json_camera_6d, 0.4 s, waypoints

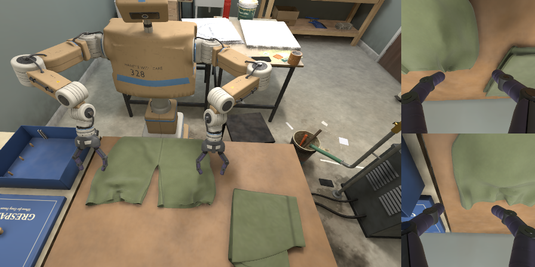R -445 139 812, -4 93 36, 100 3 2, 72, tips 0 -44 146, 0 44 147. L 45 157 820, -4 93 36, 100 4 2, 72, tips 0 44 146, 0 -44 147. Base. Camera 1630, 4 -65 -75
{"right": {"position": [-0.445, 0.139, 0.812], "rotation": [-0.006, -0.358, 0.934, 0.999, 0.034, 0.019], "gripper": 0.072, "thumb": [0.000, -0.044, 0.146], "index": [0.000, 0.044, 0.147]}, "left": {"position": [0.045, 0.157, 0.820], "rotation": [-0.001, -0.362, 0.932, 0.999, 0.039, 0.016], "gripper": 0.072, "thumb": [0.000, 0.044, 0.146], "index": [0.000, -0.044, 0.147]}, "base": [0.000, 0.000, 0.000]}

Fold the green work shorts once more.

{"right": {"position": [-0.446, 0.170, 0.846], "rotation": [-0.006, -0.359, 0.933, 0.999, 0.035, 0.020], "gripper": 0.072, "thumb": [0.000, -0.044, 0.146], "index": [0.000, 0.044, 0.147]}, "left": {"position": [0.043, 0.188, 0.854], "rotation": [-0.001, -0.361, 0.933, 0.999, 0.038, 0.016], "gripper": 0.072, "thumb": [0.000, 0.044, 0.146], "index": [0.000, -0.044, 0.147]}, "base": [0.000, 0.000, 0.000]}
